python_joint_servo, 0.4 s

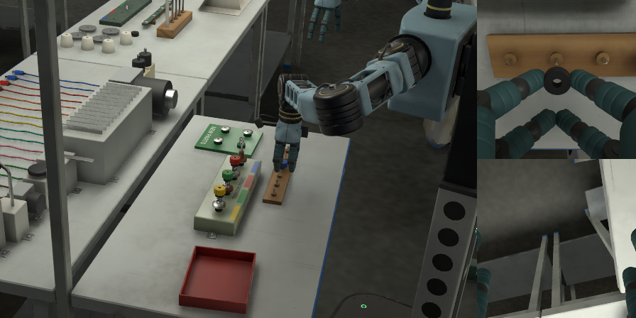R joints 112 55 -94 111 -73 98 147, 426 -205 285, 0 0 -100, 0 100 0, 112, tips 19 -66 131, 19 66 131, -19 66 131, -19 -66 131. L joints 64 88 -85 139 -107 77 -21, 306 287 78, 0 0 -100, 27 -96 0, 16, tips 19 17 131, 19 -16 131, -19 -7 129, -19 6 129. Torso joints 749. Base. Camera -331 1830 981, 40 -79 -47, -88 -48 6
right.servo_j([1.953, 0.953, -1.639, 1.941, -1.275, 1.716, 2.574])
right.gripper.move(0.112)
right.move_thumb(0.019, -0.066, 0.131)
right.move_index(0.019, 0.066, 0.131)
right.move_middle(-0.019, 0.066, 0.131)
right.move_ring(-0.019, -0.066, 0.131)
left.servo_j([1.114, 1.528, -1.475, 2.435, -1.865, 1.351, -0.362])
left.gripper.move(0.016)
left.move_thumb(0.019, 0.017, 0.131)
left.move_index(0.019, -0.016, 0.131)
left.move_middle(-0.019, -0.007, 0.129)
left.move_ring(-0.019, 0.006, 0.129)
torso.move(0.749)
base.move(0.000, 0.000, 0.000)

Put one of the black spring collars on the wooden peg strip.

left.servo_j([1.034, 1.477, -1.533, 2.370, -1.977, 1.266, -0.345])
left.gripper.move(0.001)
left.move_thumb(0.019, 0.013, 0.129)
left.move_index(0.019, -0.009, 0.129)
left.move_middle(-0.019, -0.004, 0.128)
left.move_ring(-0.019, 0.004, 0.128)
